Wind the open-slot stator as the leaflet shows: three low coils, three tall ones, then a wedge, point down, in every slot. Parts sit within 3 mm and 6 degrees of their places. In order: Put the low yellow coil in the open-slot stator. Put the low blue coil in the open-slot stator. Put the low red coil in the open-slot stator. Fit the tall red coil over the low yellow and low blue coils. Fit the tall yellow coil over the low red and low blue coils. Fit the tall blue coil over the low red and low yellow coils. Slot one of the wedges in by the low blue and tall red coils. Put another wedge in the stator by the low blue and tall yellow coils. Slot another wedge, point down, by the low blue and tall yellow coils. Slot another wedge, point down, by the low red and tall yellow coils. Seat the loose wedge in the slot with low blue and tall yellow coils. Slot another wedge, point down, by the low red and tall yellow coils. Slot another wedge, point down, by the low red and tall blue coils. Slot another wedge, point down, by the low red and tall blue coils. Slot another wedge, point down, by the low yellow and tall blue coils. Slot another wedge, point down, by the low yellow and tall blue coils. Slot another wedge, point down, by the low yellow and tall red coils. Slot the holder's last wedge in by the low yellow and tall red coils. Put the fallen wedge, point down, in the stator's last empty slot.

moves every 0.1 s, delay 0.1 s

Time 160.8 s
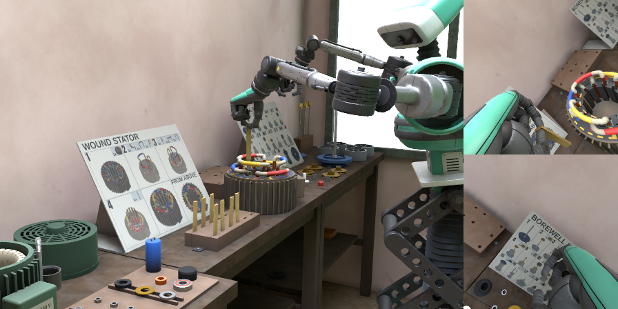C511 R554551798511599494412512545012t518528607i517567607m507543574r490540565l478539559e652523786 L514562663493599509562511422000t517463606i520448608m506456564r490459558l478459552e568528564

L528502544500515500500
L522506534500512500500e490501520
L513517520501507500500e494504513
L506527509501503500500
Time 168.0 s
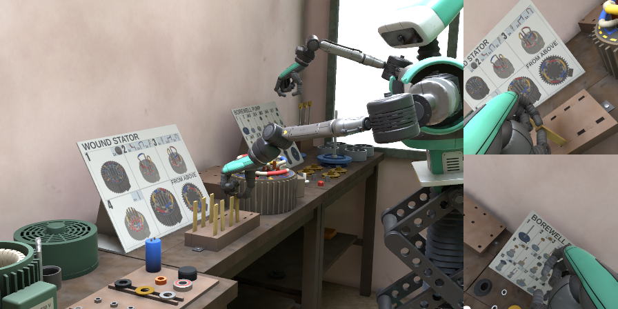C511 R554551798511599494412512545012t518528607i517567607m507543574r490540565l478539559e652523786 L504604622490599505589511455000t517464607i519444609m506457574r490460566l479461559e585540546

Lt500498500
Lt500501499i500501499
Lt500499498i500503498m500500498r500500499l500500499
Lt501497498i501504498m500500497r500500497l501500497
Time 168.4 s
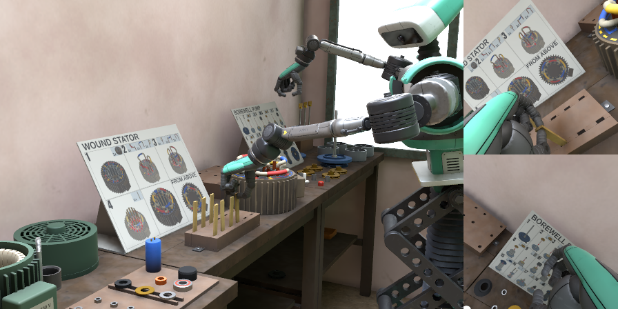C511 R554551798511599494412512545012t518528607i517567607m507543574r490540565l478539559e652523786 L504604622490599505589511455000t517464606i519447608m506457574r490460566l479461559e585540546

Lm500500497
Lt501496498m500500497r500500497l501499497
Li500504498m500500497r500500497
Lm500500497r500500497l500500498
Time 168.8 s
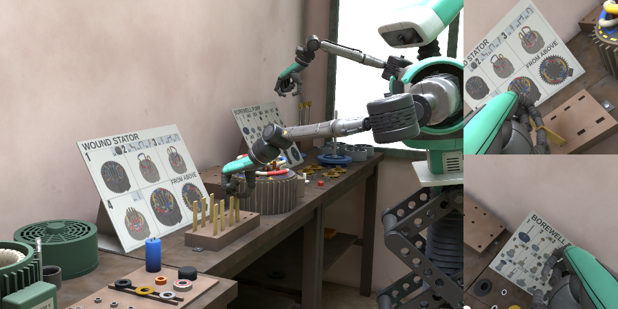C511 R554551798511599494412512545012t518528607i517567607m507543574r490540565l478539559e652523786 L504604622490599505589511455000t518464606i520448608m506457570r490460562l479460556e585540546

Lm500500497r500500497l500500498
L500499500
L501495500m500500497r500499498l500499498
L501488500
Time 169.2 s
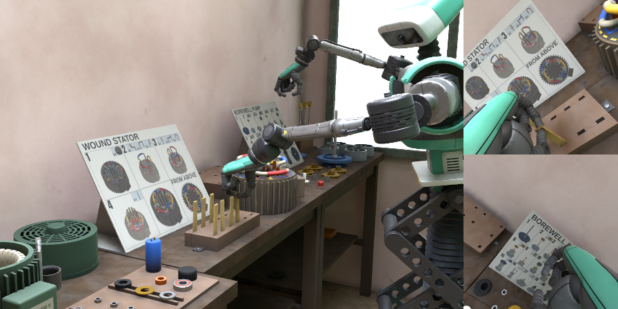C511 R554551798511599494412512545012t518528607i517567607m507543574r490540565l478539559e652523786 L504604622490599505589511455000t518464606i519449608m506456567r490460559l479460553e585540546

L500472500
L500456500m500499499r499498499
L500444501
L501439502
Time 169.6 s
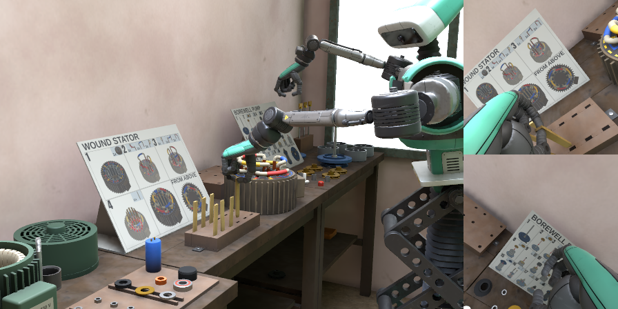C511 R554551798511599494412512545012t518528607i517567607m507543574r490540565l478539559e652523786 L504591622489599505588512455000t518464606i519449608m506456564r490458557l479459552e587537545

L504439510e496484502
L509444521500502499500e491484506
L515459536500503499500e483487514
L520473548500503500500e479490518
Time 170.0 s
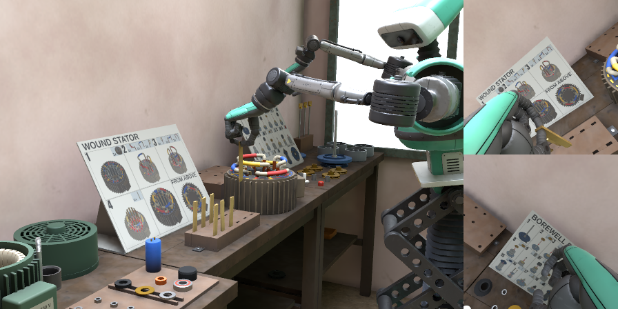C511 R554551798511599494412512545012t518528607i517567607m507543574r490540565l478539559e652524786 L506567628490599505588512454000t518464606i519449608m506455564r490458557l479459552e585531546

L525487556500504500500e475493523
L526496559500504500500e473495527
L526499560500505500500e472495532
L526500560501505500500e473495535
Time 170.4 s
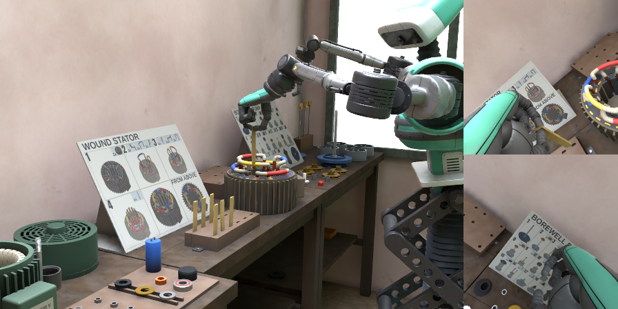C511 R554551798511599494412512545012t518528607i517567607m507543574r490540565l478539559e652523786 L516563651490599506585511449000t518464606i519449608m506455564r490458557l479459552e575528555

L527500560501504500500e474495538
L527499559500504500500
L524500554500504500500
L521502546501504500500
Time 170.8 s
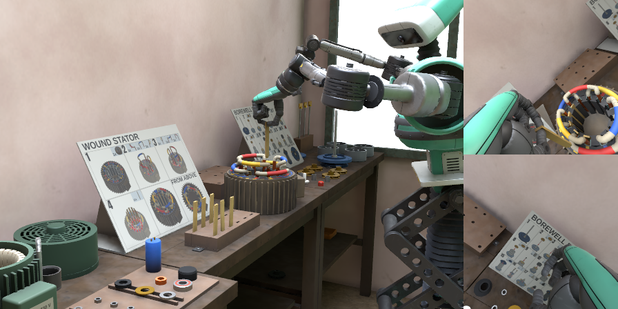C511 R554551798511599494412512545012t518528607i517567607m507543574r490540565l478539559e652523786 L527563675491599506582511443000t518464606i519449608m506455564r490458557l479459552e564526571

L514511532
L509520518e494506516
L504526507500501500500e497509507
L501526502e499510501
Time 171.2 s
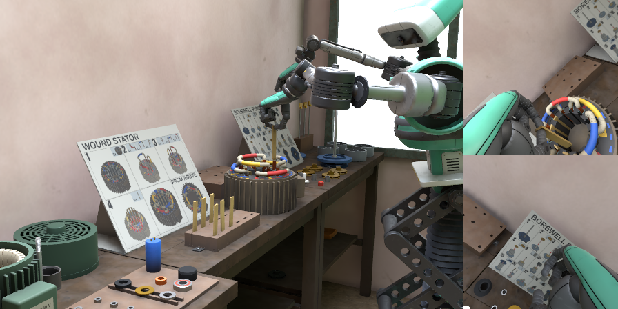C511 R554551798511599494412512545012t518528607i517567607m507543574r490540565l478539559e652523786 L532569687491599507580511442000t518464606i519449608m506455564r490458557l479459552e559527583

L500518500
hold
hold
hold
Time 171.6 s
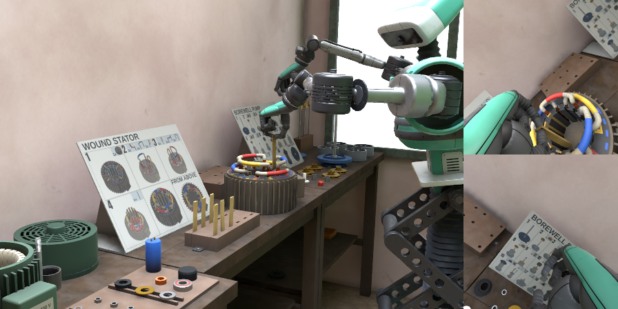C511 R554551798511599494412512545012t518528607i517567607m507543574r490540565l478539559e652523786 L532574687491599507580511441000t518464606i519449608m506455564r490458557l479459552e559530583

hold
L501502498500500501500
L502504496500501501500
L503505495501501501500
L502505495501501501500
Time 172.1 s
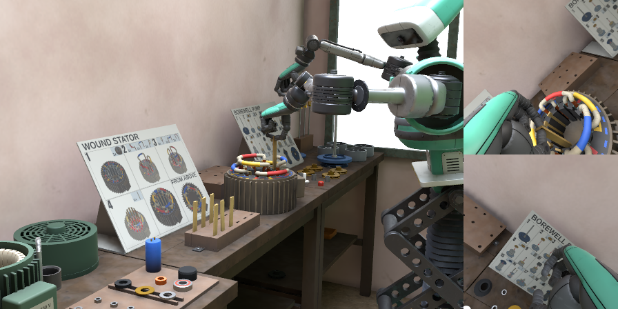C511 R554551798511599494412512545012t518528607i517567607m507543574r490540565l478539559e652523786 L533576686490599507579512440000t518464606i519449608m506455564r490458557l479459552e559530582

L501506497500501501500
L501506499
L500506500
L500507500
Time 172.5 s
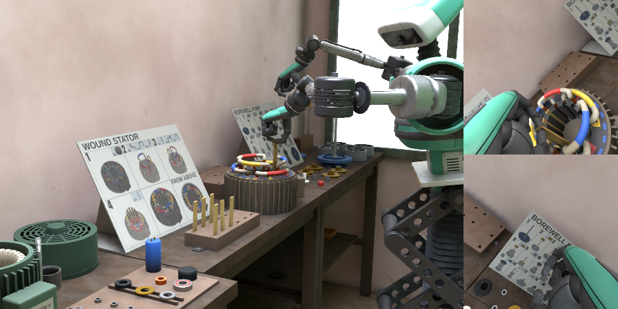C511 R554551798511599494412512545012t518528607i517567607m507543574r490540565l478539559e652523786 L533578685489599507578513439000t518464606i519449608m506455564r490458557l479459552e560532581

L500507500
L501507500
hold
hold
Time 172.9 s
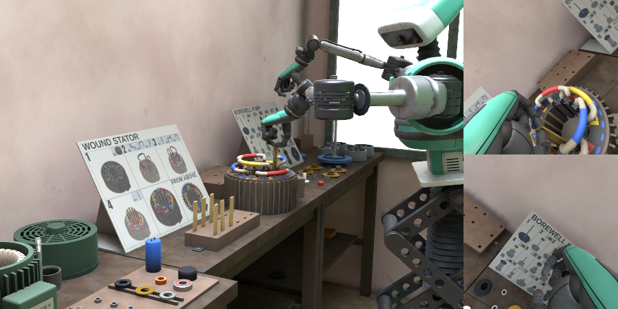C511 R554551798511599494412512545012t518528607i517567607m507543574r490540565l478539559e652523786 L533581685489599507579513439000t518464606i519449608m506455564r490458557l479459552e560533581

hold
hold
L500504500
L500510500
L500518500
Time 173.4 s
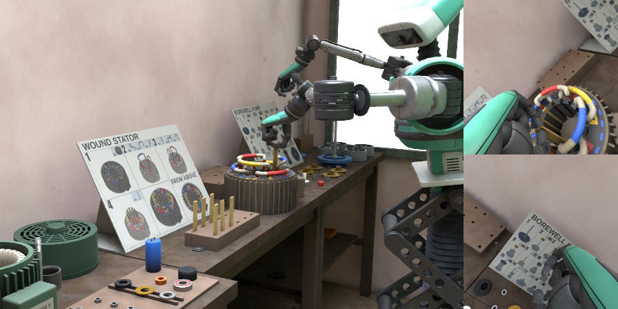C511 R554551798511599494412512545012t518528607i517567607m507543574r490540565l478539559e652523786 L533582685489599507579513439000t518464606i519449608m506455564r490458557l479459552e560534581

L500521500e500507500
L500516500
L500508499t500497499i501502499
Lt500499500i500501500
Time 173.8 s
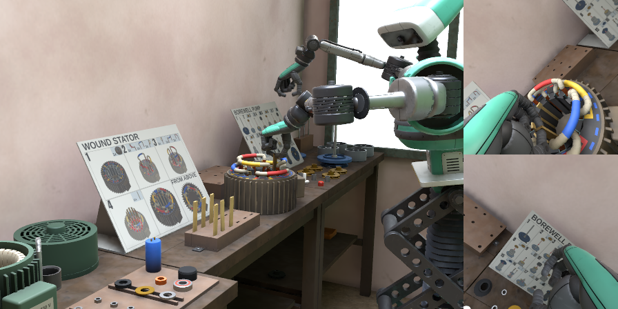C511 R554551798511599494412512545012t518528607i517567607m507543574r490540565l478539559e652523786 L533589685489599507579513439000t518464606i519449608m506455564r490458557l479459552e560536581

L501501500t500501500i500499500
Lt500502500
Lt500502500i499498500
Lt500503500i499497500
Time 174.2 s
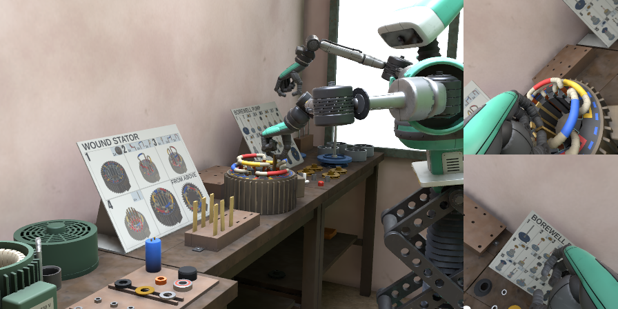C511 R554551798511599494412512545012t518528607i517567607m507543574r490540565l478539559e652523786 L533590685489599507579513440000t517466606i519448608m506455564r490458557l479459552e560537581

Lt500506501i499493500m500500502r500501501l500500501
Lt500505500i499491500m500502504r500500502
Lt500501500m500502505r501503504l501503503
L499499499t500498500m500500506r500501506l501503504
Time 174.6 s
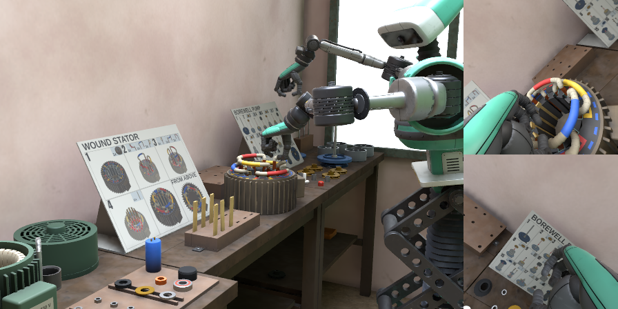C511 R554551798511599494412512545012t518528607i517567607m507543574r490540565l478539559e652523786 L533590685489599507579513440008t517471606i518439608m506457567r490458559l478459553e560537581

L498493497m500499506
L495488493r500499503
L488488483500498500500r500500502l500500501
L480493471500497500500r500500502l500500501
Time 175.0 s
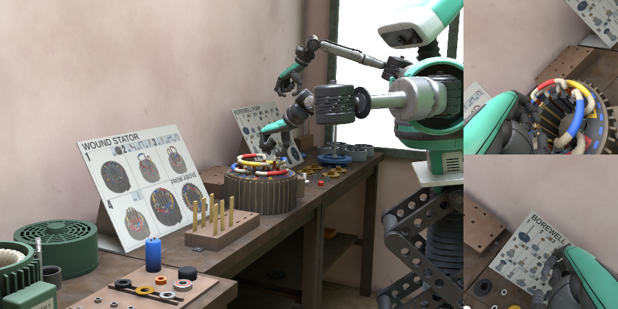C511 R554551798511599494412512545012t518528607i517567607m507543574r490540565l478539559e652523786 L532587683489599508579513440007t517469607i518437608m507456574r490459564l479462557e560536580

L471497459500496500500
L466499451500496499500r500500501l500499501e518495465
L463499447500496499500e520495466
L462499446499495500500l500499501e520496469
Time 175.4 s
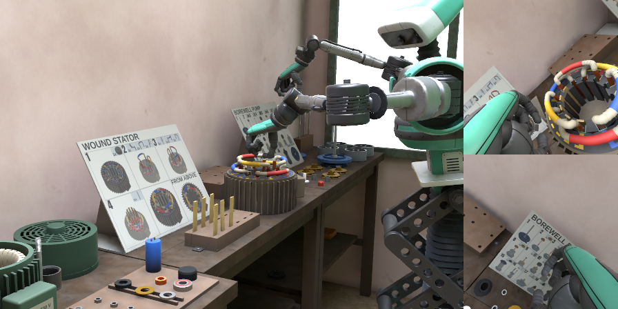C511 R554551798511599494412512545012t518528607i517567607m507543574r490540565l478539559e652523786 L520585666489599507582513444007t517469607i518437608m507456574r490460566l478462558e566535568

L462501446499495500500e519499474
L462501447500495500500e518499477
L462500447500495499500e515499482
L463500447499495499500e512500487
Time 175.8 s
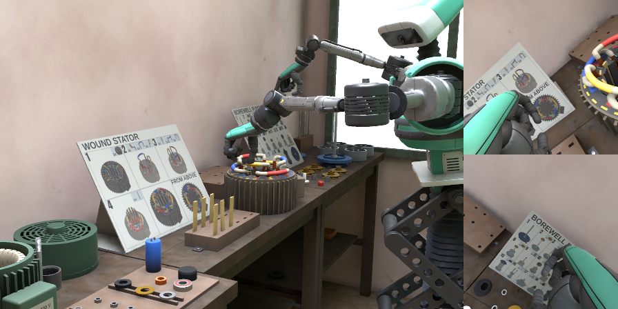C511 R554551798511599494412512545012t518528607i517567607m507543574r490540565l478539559e652523786 L504586644489599506586512450007t517469607i518437608m507456574r490460566l478461559e573534557

L464499449500496500500e510499490
L467503452500496500500
L475515462500497500500
L482524474500498500500
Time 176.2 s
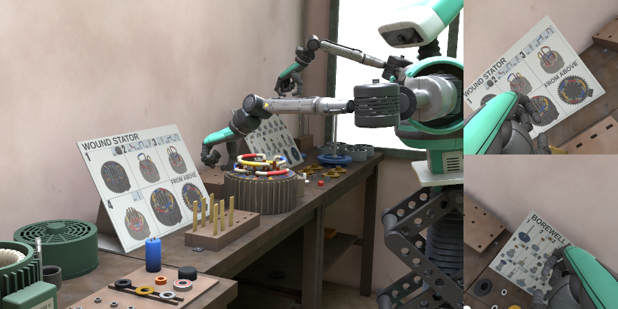C511 R554551798511599494412512545012t518528607i517567607m507543574r490540565l478539559e652523786 L490587624490599506589511455007t517469607i518437608m507456574r490460566l478461559e578534552

L491527487
L497522495
L500512500499499501500
L500504500
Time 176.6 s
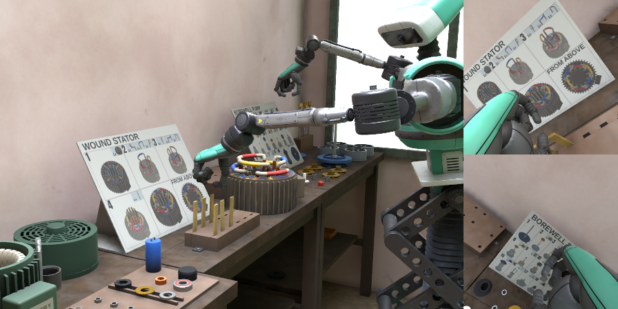C511 R554551798511599494412512545012t518528607i517567607m507543574r490540565l478539559e652523786 L486597619490599505589511456007t517469607i518437608m507456574r490460566l478461559e578537553

hold
hold
L502505500500502500500
L504511500500503500500
L503516500
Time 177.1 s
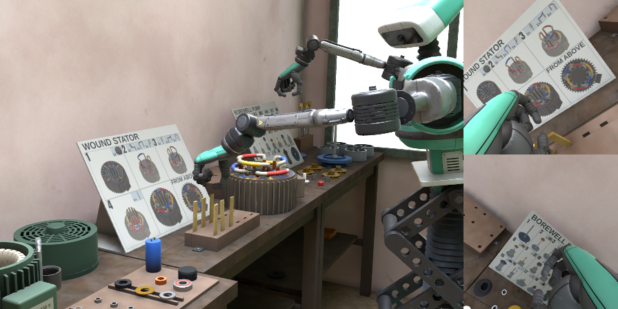C511 R554551798511599494412512545012t518528607i517567607m507543574r490540565l478539559e652523786 L486597619489599505589512457007t517469607i518437608m507456574r490460566l478461559e578537553

L500517500t500497500i500503500
L499512501t500495500i501506500
hold
L500500500i501506500
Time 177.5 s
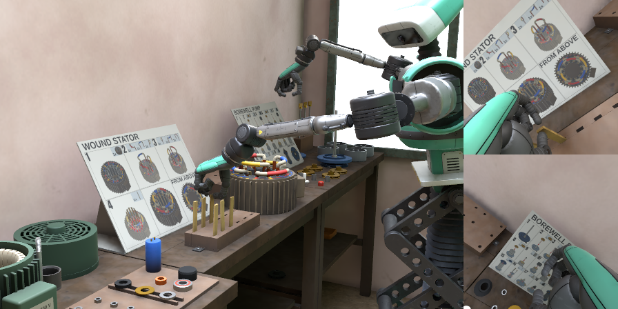C511 R554551798511599494412512545012t518528607i517567607m507543574r490540565l478539559e652523786 L487604619490599505588511454003t517466607i518440608m507456574r490460566l478461559e577539553

Li500506500
Lt500499500i500506500
Lt500498500i500504499
L500500500t500501499i500502498
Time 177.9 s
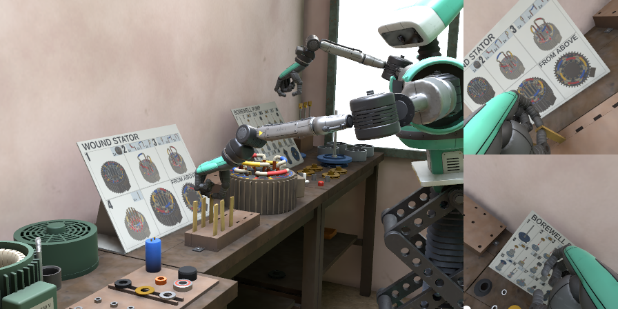C511 R554551798511599494412512545012t518528607i517567607m507543574r490540565l478539559e652523786 L487604619490599505588512454000t517464607i519447609m507456574r490460566l478461559e577540553

Lt501498498i501503497m500500498r500500498l501500499
Lm500500497r500500497l501500497
Lt501496498i501503498m500500497r500500497
Li500503499m500500497r500500497l501500497
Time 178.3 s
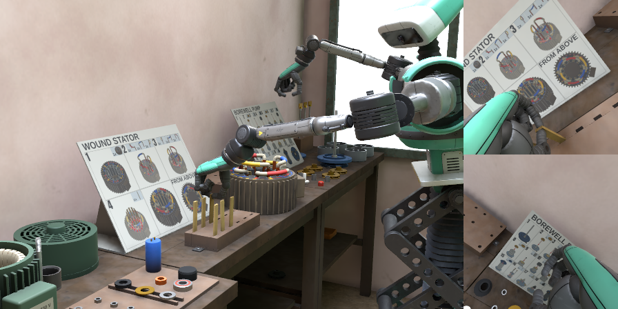C511 R554551798511599494412512545012t518528607i517567607m507543574r490540565l478539559e652523786 L487604619490599505588512454000t518464606i519448607m507456572r490460564l479461558e577540553

Lm500500497r500500497
Lt500497499m500500497r500500497l500500498
Lt500496499m500500497r500500497l500499498
hold
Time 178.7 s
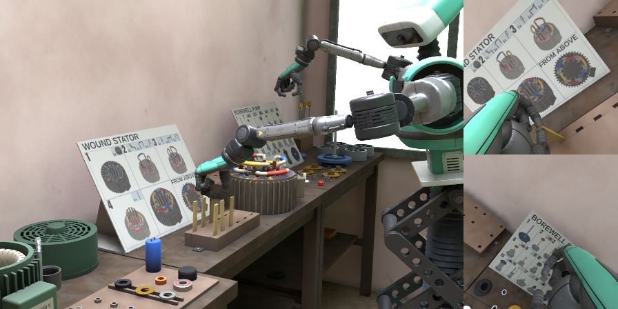C511 R554551798511599494412512545012t518528607i517567607m507543574r490540565l478539559e652523786 L487604619490599505588512454000t518464606i519448608m507456568r490460561l479461555e577540553

L500495500i501504498m500500497r500499498l500499499
L500488500
L500472500
L501456500m500499500r499499499l500499499e503485495
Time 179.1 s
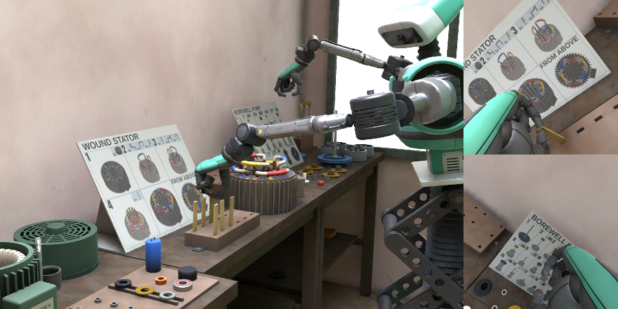C511 R554551798511599494412512545012t518528607i517567607m507543574r490540565l478539559e652523786 L487602619490599505588512454000t518463606i519448608m507456565r490459558l479460553e578539553

L501443500e504481495
L502440502e503482497
L506439510501499499500e499484501
L513445520500497499500e496485504
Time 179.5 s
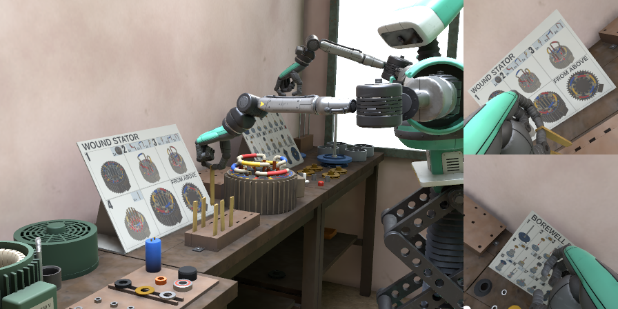C511 R554551798511599494412512545012t518528607i517567607m507543574r490540565l478539559e652523786 L487581619489599505588512454000t517463606i520448608m507455565r490458558l478459552e579532551

L522459534500495500500e494485507
L529474545500494500500
L534489552500493500500
L536497554500492500500
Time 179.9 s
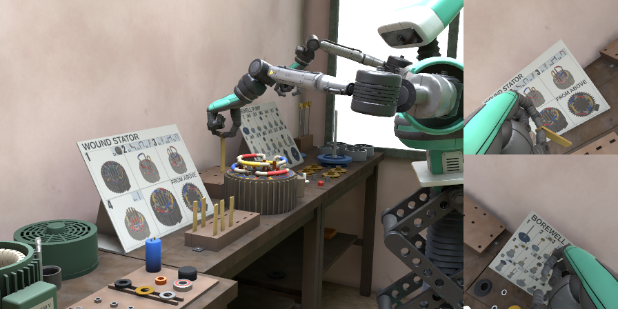C511 R554551798511599494412512545012t518528607i517567607m507543574r490540565l478539559e652523786 L495564632489599505591512460000t517463606i520448608m507455565r490458558l478459552e577527554

L536499555500492500500
L536499555500492500500e477490534
L536499555500492500500e477488538
L537500555500492499500e477489545
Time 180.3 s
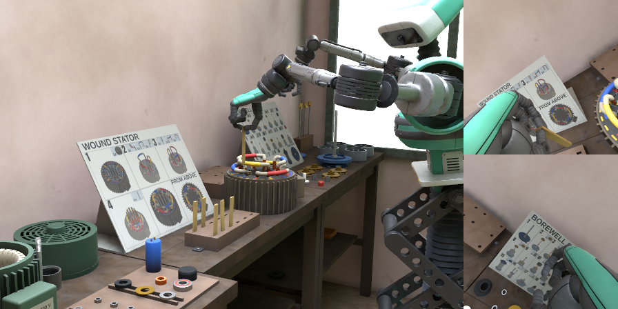C511 R554551798511599494412512545012t518528607i517567607m507543574r490540565l478539559e652523786 L510563654489599503595512471000t517463606i520448608m507455565r490458558l478459552e568524564

L537500556500493499500e479489551
L536499555501493500500
L534499551501493500500
L531502545500493500500
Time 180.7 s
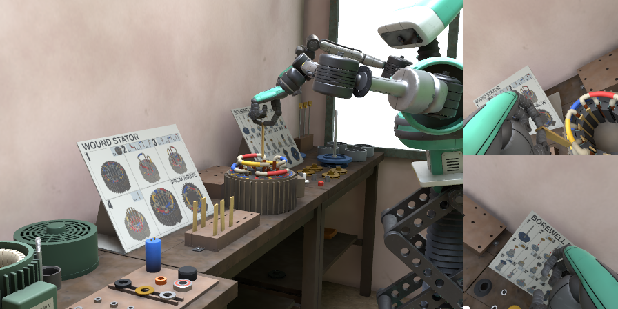C511 R554551798511599494412512545012t518528607i517567607m507543574r490540565l478539559e652523786 L525563677489599502597512481000t517463606i520448608m507455565r490458558l478459552e560520585

L523508534500495500500
L515516521500497500500e497503525
L507525509e498508513
L502528503e498511505
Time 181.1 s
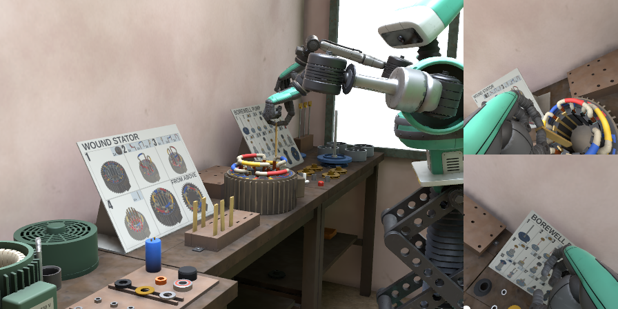C511 R554551798511599494412512545012t518528607i517567607m507543574r490540565l478539559e652523786 L535566691488599501599512489000t517463606i520448608m507455565r490458558l478459552e557520602

L500520500e499508501
L500511499
L500502500
hold
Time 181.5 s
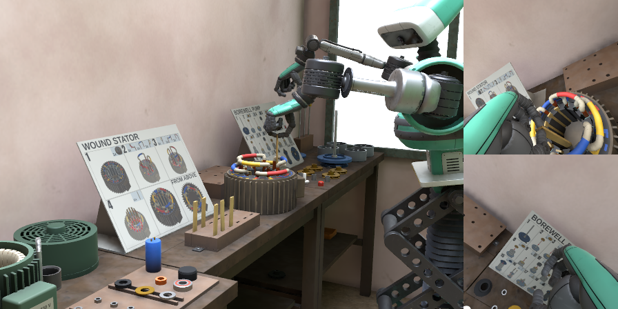C511 R554551798511599494412512545012t518528607i517567607m507543574r490540565l478539559e652523786 L535575692488599501599512489000t517463606i520448608m507455565r490458558l478459552e556523603

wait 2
L501501499
L503502498499500500500t501496498r500499500
L504504497499499501500
L504504498499499501500
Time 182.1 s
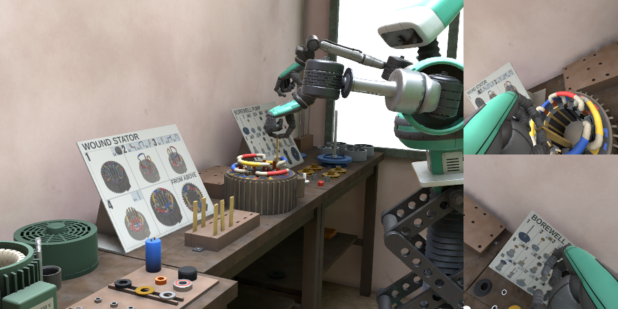C511 R554551798511599494412512545012t518528607i517567607m507543574r490540565l478539559e652523786 L535575692488599501599512489000t517463606i520448608m507455565r490458557l478459552e556523603

L502505498
L501506499
L500507500
L500507500
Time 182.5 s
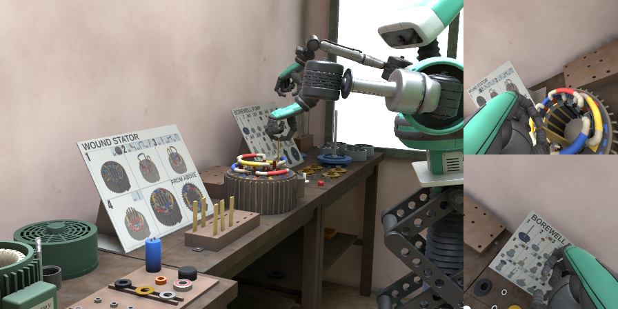C511 R554551798511599494412512545012t518528607i517567607m507543574r490540565l478539559e652523786 L536578691488599500599512490000t518463606i520448608m507455565r490458558l478459552e556524603

L500507500
L501506500
L501504500
hold
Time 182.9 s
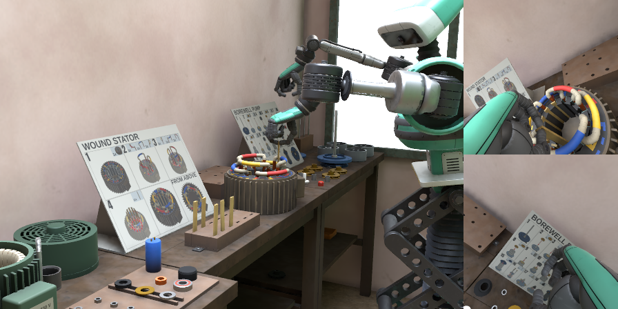C511 R554551798511599494412512545012t518528607i517567607m507543574r490540565l478539559e652523786 L536581691488599500599512490000t518463606i520448608m507455565r490458558l478459552e556526604

hold
hold
L500504500
L500509500
L500517500
